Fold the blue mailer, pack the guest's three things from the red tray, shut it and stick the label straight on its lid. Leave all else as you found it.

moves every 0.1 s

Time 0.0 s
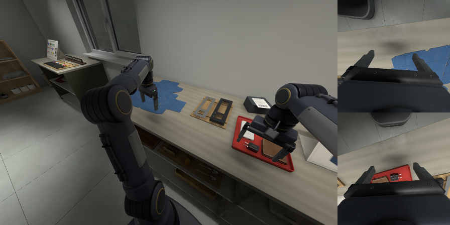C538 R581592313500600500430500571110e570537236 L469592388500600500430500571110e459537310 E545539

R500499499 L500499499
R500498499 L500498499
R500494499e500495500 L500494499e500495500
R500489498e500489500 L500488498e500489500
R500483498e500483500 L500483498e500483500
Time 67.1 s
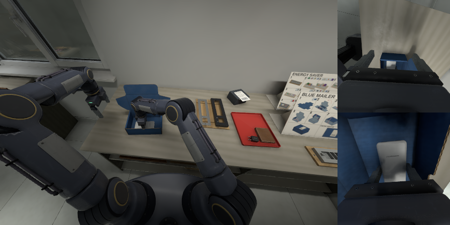C550 R454672366500600499502499400068e509578322 L402624365500600502498498600110e409543289 E500550

R501506499
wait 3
R501498499
hold
R502497499
hold
hold
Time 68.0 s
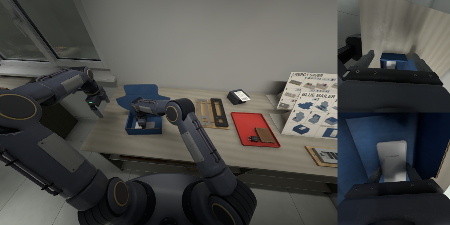C550 R455673366500600499502499400068e508578322 L402624365500600502498498600110e409543289 E500550

R501499499
hold
R501499499500500500510
hold
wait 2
R501492499
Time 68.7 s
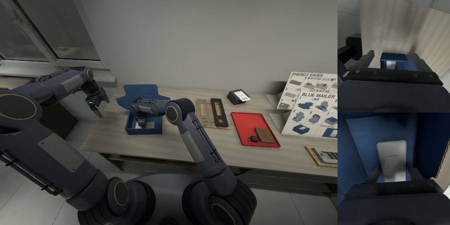C550 R455673366500600499502499400078e508578322 L402624366500600502498498600110e409543289 E500550

R501478499
R500465499
R501461499
R503460499500501500500
R507456499500502500500
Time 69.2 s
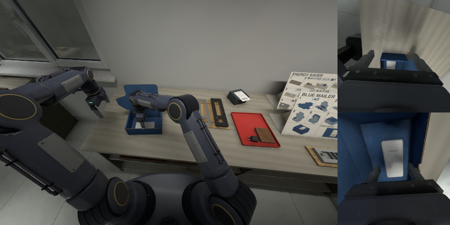C550 R455657367500600499502499400078e511571319 L402624366500600502498498600110e409543289 E500550

R518461498500506500505
R535477496500513500500
R549493496500518500510
R552499496500519500500
R552499496500520500507
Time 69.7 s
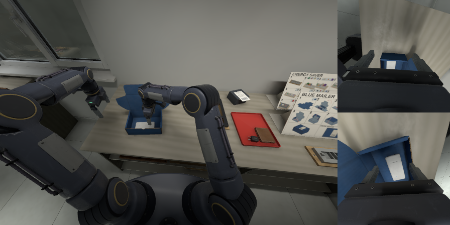C550 R472647365500600500479500402088e524557315 L402624366501600502498498600110e409543289 E500550

R552500495500520500500
R554500495500520500505
R554500495500519500500
R553499495500518500503e524485488
R554500495500517499500
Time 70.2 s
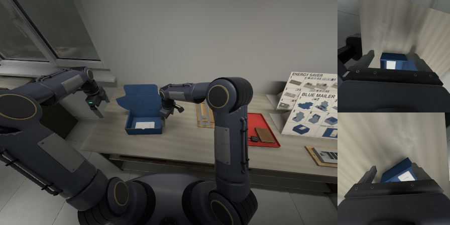C550 R499647363499600500447500415101e539547310 L401624366501600502498498600110e409543289 E500550

R554500495500515499500
R555501495500513500500
R557501494500511500500
R556501494500510500500
R556501494500510500500
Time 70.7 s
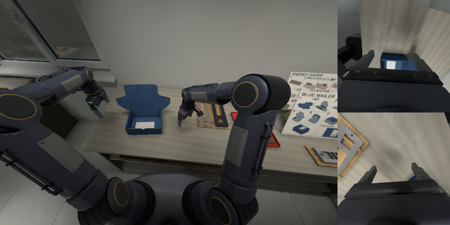C550 R527648360500600500429500430101e553542303 L401624366501600502498498600110e409543289 E500550

R555501494500510500500
R557501493499510499500
R554501494500510500500
R555501494500510500500
R556501494500510500500
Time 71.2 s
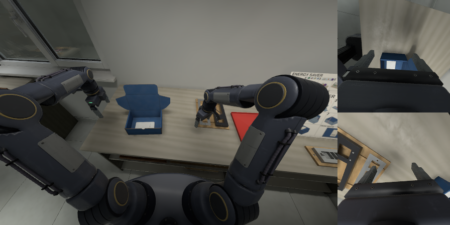C550 R555649358499600500417499444101e565540298 L401624366500600502498498600110e409543289 E500550

R557501494500511499500
R556501494500511499500
R556502493500510500500
R555502494500510500500
R556501494500510500500
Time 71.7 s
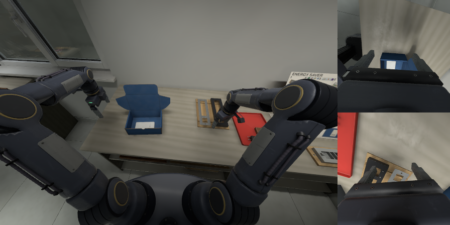C550 R584650355500600500408500460101e575541295 L401624366500600502498498600110e409543289 E500550

R554501494500510500500
R556501494500510499500
R555501494500510499500
R555501494500510500500
R555502493500510500500
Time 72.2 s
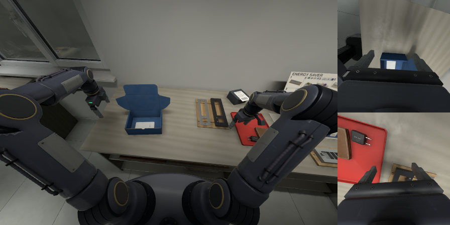C550 R612651352500600499403499477101e584546295 L401624366500600502498498600110e408543289 E500550

R555502493500510499500
R554501494500510499500
R555501494501511500500
R554501494501510500500
R554501494500510500500
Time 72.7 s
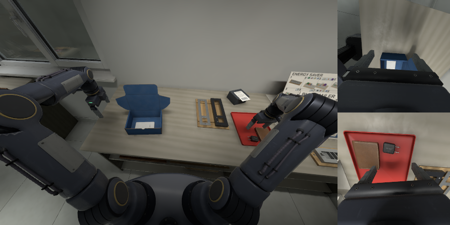C550 R640652348499600500400499495101e594555298 L401624366500600502498498600110e408543289 E500550

R555501494500510499500
R550508495500509499500
R538519495500507499500
R522521497500504500500
R510512498
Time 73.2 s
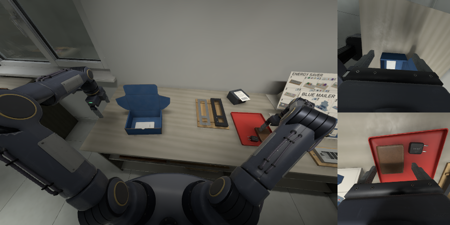C550 R662658346499600499400499509101e604571302 L401624366500600502498498600110e408543289 E500550

R502502500501501499500
hold
hold
hold
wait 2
R498499499
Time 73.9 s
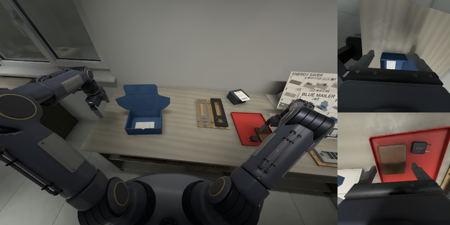C550 R663659346500600500400500510101e605571302 L401624366500600502498498600110e408543289 E500550

hold
R498499499
hold
hold
R501513499
R501526498
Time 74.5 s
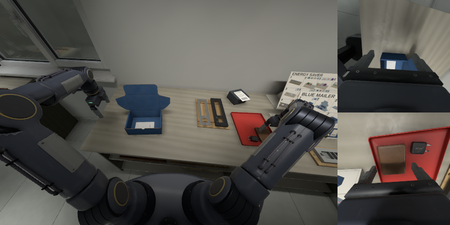C550 R662660346500600500400500510101e605571302 L401624366500600502498498600110e408543290 E500550

R501527498
R500518499501499500500
R500513499
R499512499500500500500
R499507499
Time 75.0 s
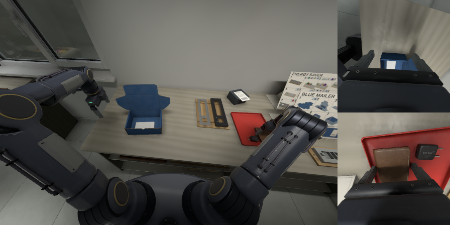C550 R663671346500600500400500509101e607577303 L401624366500600502498498600110e408543289 E500550

R499503499
R500499499
R500499499500500500460
R500499499500500500460
R499499499500500500460
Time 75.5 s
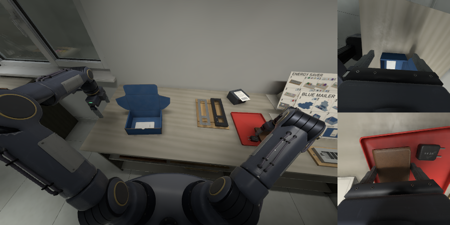C550 R663672346500600500400500509091e607578304 L401624366500600502498498600110e408543289 E500550

R499498499500500500460
R499496499500500500490
R500483499500500500490
R500471499501500500490
R500475500501500500490
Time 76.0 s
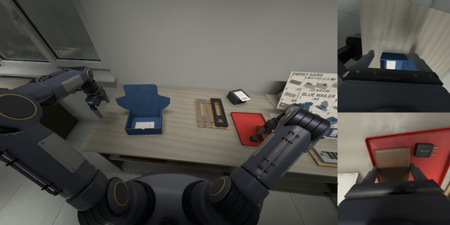C550 R663665346500600500400500509088e606574303 L401624366500600502498498600110e408543289 E500550

hold
R499499500
hold
hold
hold
R483482499
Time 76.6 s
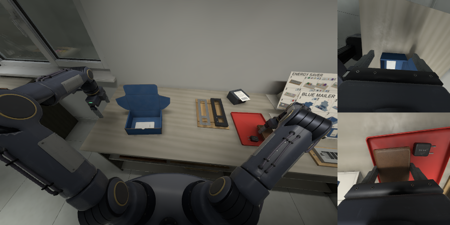C550 R662664346500600500400500509088e606573302 L401624366500600502498498600110e408543289 E500550

R467467498500499500500
R455461499e470455492
R450470500499499500500
R445481503500499500500
R444491503
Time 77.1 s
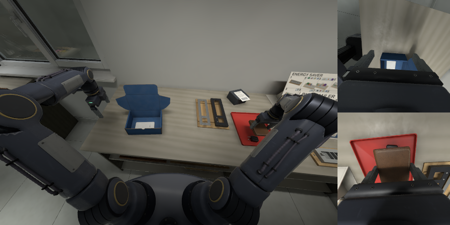C550 R638650347500600500400500508088e593554298 L401624366500600502498498600110e408543289 E500550

R442495504500498501500
R443496505
R442497506
R442498506500499500500
R442498505
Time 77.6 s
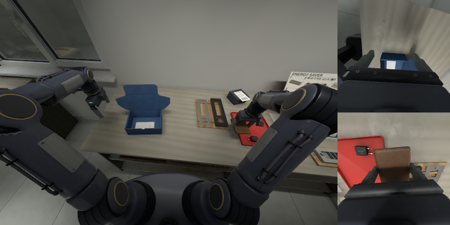C550 R609649350500600500400500505088e581544294 L401624366500600502498498600110e408543290 E500550

R444497505500499500500
R442497505
R443498505500499500500
R443498505
R442498505500499501500
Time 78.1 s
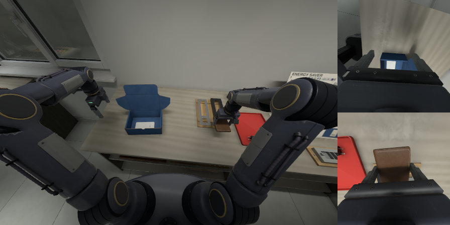C550 R579648354501600500400501504088e571539294 L401624366500600502498498600110e409543289 E500550

R443498505500498501500
R444498505
R442497505
R443497505500499500500
R442498505
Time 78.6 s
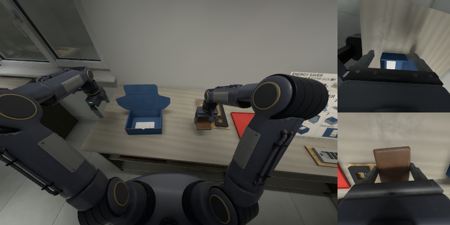C550 R550647357501600500400500502088e560538297 L401624366500600502498498600110e409543289 E500550

R444498505500499501500
R443498505500499501500
R444498505
R443498505500499500500
R443498505
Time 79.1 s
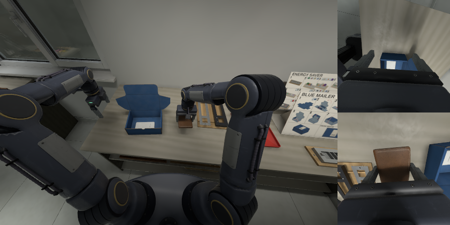C550 R521647360500600500400500500088e546540302 L401624366500600502498498600110e409543289 E500550

R443498505500499501500
R443498505
R445498505501499500500
R445498505501499500500
R443498505
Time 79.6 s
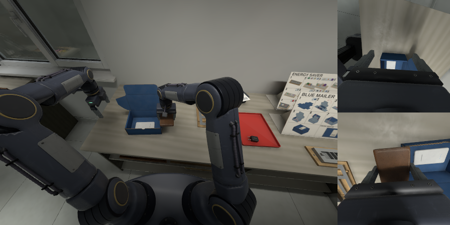C550 R491646363500600500400500499088e529546306 L401624366500600502498498600110e409543289 E500550

R444499505500499501500
R445499505
R445500505
R445503504
R450509504
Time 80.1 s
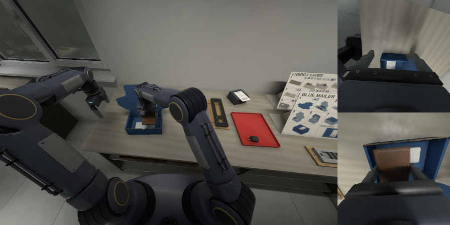C550 R465647366500600500400500498088e512558310 L401624366500600502498498600110e409543289 E500550

R463523502501499500500
R479536501
R492542499
R499537500500500501500
R501528499
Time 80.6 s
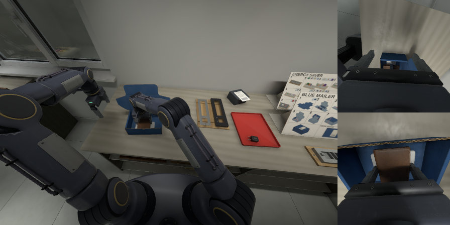C550 R454665367500600500400500497088e502571314 L402624366500600502498498600110e409543289 E500550

R501517499
R501507499
hold
hold
R501498499
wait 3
R502498499
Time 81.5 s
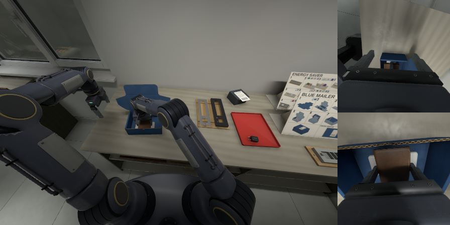C550 R454668367500600500400500497088e501574315 L402624366500600502498498600110e409543289 E500550

hold
hold
hold
R501499499500500500511
hold
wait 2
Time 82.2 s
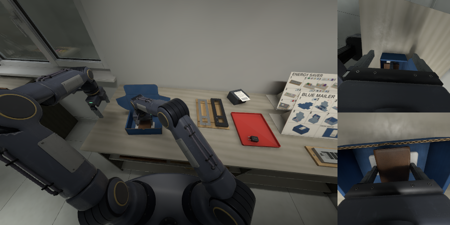C550 R454668367500600500400500497099e501574315 L402624366500600502498498600110e409543289 E500550

hold
hold
R501496499
R501479499
R501459499
R504448499500499500500
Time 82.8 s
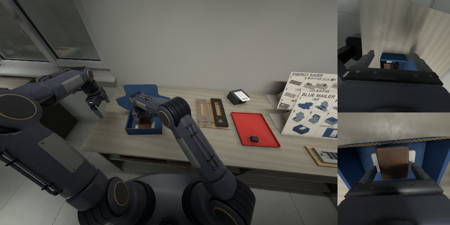C550 R454660367500600500400500497099e503570313 L402624365500600502498498600110e409543289 E500550

R511452498500497500488
R529468496500492500500e520472491
R546485495500487500477
R556497494500484500500
R555500494500483500486
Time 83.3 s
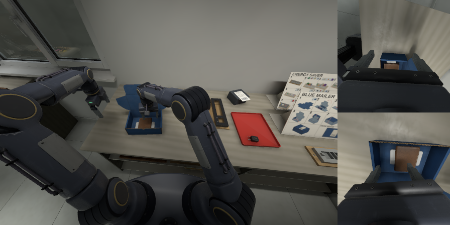C550 R471646366500600500402500481076e515555309 L402624366501600502498498600110e409543289 E500550

R555500494500483500500
R557500494500484500490
R556500494500484499500
R556500494500484499496
R555500493500486500500
